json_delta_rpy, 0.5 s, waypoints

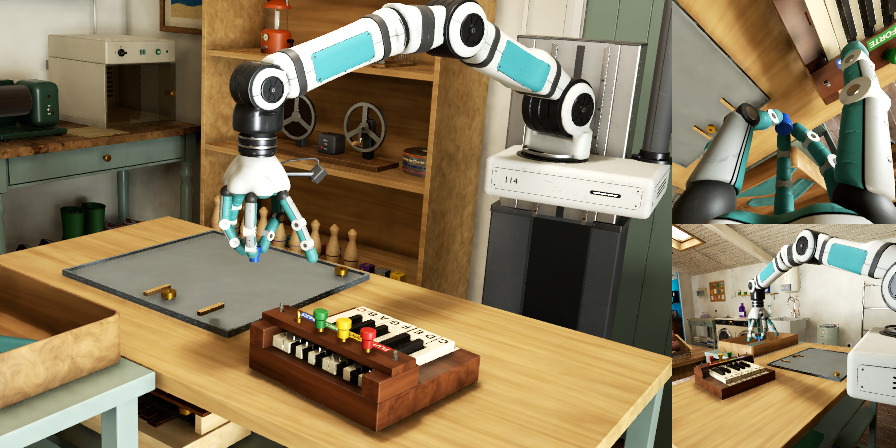R 711 -307 972, 0 0 -100, 98 -22 0, 16, tips 0 -16 146, 94 -31 143, 9 13 146, -10 13 146, -94 -31 143. Base. Camera 1770 367 1358, -86 -43 -26, -46 89 5

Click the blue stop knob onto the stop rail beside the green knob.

{"arm": {"position": {"x": 44.3, "y": 99.4, "z": -14.0}, "rotation": {"roll": 0.1, "pitch": -0.1, "yaw": -3.0}, "grip": 0.01, "thumb": {"thumb_x": 0.0, "thumb_y": 11.7, "thumb_z": -6.4}, "index": {"index_x": 0.6, "index_y": 0.7, "index_z": -0.5}, "middle": {"middle_x": -6.3, "middle_y": -9.3, "middle_z": -6.2}, "ring": {"ring_x": 6.6, "ring_y": -8.3, "ring_z": -5.5}, "little": {"little_x": 4.4, "little_y": 1.3, "little_z": 2.4}}}
